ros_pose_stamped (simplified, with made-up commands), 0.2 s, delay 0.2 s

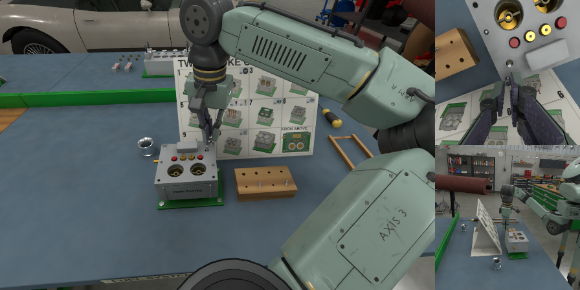R 580 110 1004, 0 0 -100, 10 100 0, 8. Base. Head 13 45. Camera 236 18 1316, 69 15 -70, 22 -98 0
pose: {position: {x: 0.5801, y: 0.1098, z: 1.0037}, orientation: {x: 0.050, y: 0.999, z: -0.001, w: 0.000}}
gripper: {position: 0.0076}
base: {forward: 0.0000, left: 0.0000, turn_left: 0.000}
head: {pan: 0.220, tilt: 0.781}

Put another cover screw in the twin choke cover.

pose: {position: {x: 0.5801, y: 0.1096, z: 0.9918}, orientation: {x: 0.050, y: 0.999, z: -0.001, w: 0.000}}
gripper: {position: 0.0054}
base: {forward: 0.0001, left: -0.0001, turn_left: 0.000}
